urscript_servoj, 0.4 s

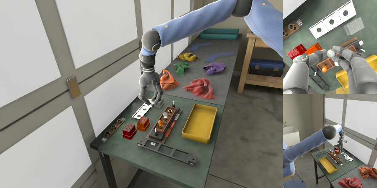R joints 128 23 -127 92 -70 34 -88, 832 -158 928, -1 -1 -100, -48 -88 1, 12, tips 0 -18 176, 15 17 177, -15 16 177. Torso joints 475. Base. Camera 373 521 1465, 52 -68 -51, -82 -57 -9
servoj([2.2254, 0.4072, -2.2206, 1.5995, -1.2146, 0.5848, -1.5445])
rq_move(234)
set_thumb([0.000, -0.018, 0.176])
set_index([0.015, 0.017, 0.177])
set_middle([-0.015, 0.016, 0.177])
set_torso([0.475])
set_base([0.000, 0.000, 0.0000])

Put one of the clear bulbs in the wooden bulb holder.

servoj([2.1178, 0.2116, -2.2152, 1.2761, -1.2425, 0.6512, -1.3856])
rq_move(255)
set_thumb([0.000, 0.008, 0.163])
set_index([0.015, -0.003, 0.169])
set_middle([-0.015, -0.003, 0.169])
set_base([0.000, 0.000, -0.0004])
